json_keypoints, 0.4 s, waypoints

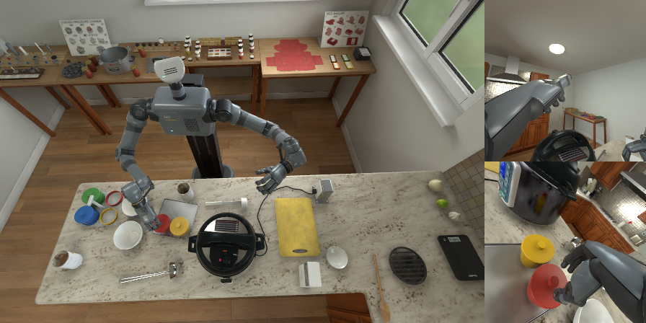R 593 -112 131, 1 0 -100, 83 56 0, 43, tips 17 17 124, 26 76 124, 6 77 124, -15 76 121. L 506 400 441, 31 -86 -41, -75 5 -66, 0, tips 67 -95 80, 27 -81 105, 6 -85 111, -16 -79 106. Base. Camera 899 373 1272, -51 -4 -86, -4 100 -1
{"right": {"points": [592.3, -111.7, 251.4, 566.8, -129.5, 131.3, 619.3, -94.2, 131.6], "thumb": [16.6, 16.7, 123.6], "index": [26.2, 76.3, 124.5], "middle": [5.6, 76.6, 124.4], "ring": [-15.2, 76.5, 121.3]}, "left": {"points": [468.3, 503.0, 490.6, 498.3, 400.8, 434.5, 513.2, 399.8, 447.8], "thumb": [67.2, -94.9, 79.7], "index": [27.2, -80.9, 105.1], "middle": [5.6, -84.8, 111.0], "ring": [-15.8, -79.0, 105.7]}, "base": [0.0, 0.0, 0.000]}

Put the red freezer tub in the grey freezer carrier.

{"right": {"points": [591.6, -108.9, 210.7, 566.7, -126.1, 90.6, 617.8, -91.8, 90.9], "thumb": [16.8, 17.3, 123.6], "index": [26.2, 75.3, 124.5], "middle": [5.6, 75.6, 124.4], "ring": [-15.1, 76.8, 121.3]}, "left": {"points": [468.2, 502.9, 490.6, 498.2, 400.7, 434.5, 513.2, 399.7, 447.8], "index": [27.2, -80.5, 104.3], "middle": [5.6, -84.7, 110.3], "ring": [-15.7, -78.4, 105.9]}}
